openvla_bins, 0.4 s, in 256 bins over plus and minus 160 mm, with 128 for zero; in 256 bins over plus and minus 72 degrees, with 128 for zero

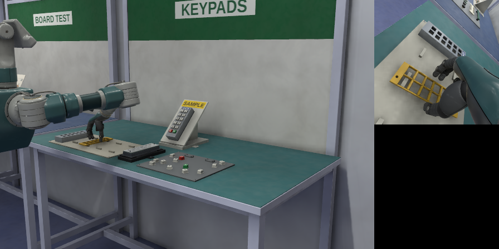R -440 65 1940, -2 98 21, -77 -15 62, 56, tips 15 11 125, 24 82 125, 6 83 125, -10 40 65, -22 39 60. Base. Camera 1300, 0 -98 -20

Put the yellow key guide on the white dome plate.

129 136 129 128 128 128 151 128 128 128 128 128 128 128 128 128 128 128 128 128 128 128 128 128 128
